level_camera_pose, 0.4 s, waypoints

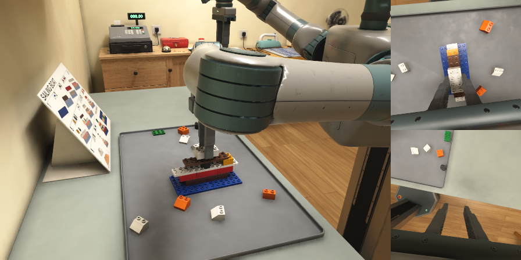R 109 203 1200, 0 100 0, -32 0 95, 43. L 29 390 699, 0 100 0, 33 0 -94, 31. Camera 1295, 0 42 91, 100 0 0
R527551550500600500468500595043 L507598425500600500533500406031

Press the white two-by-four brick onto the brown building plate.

L507599424500600500533500406001
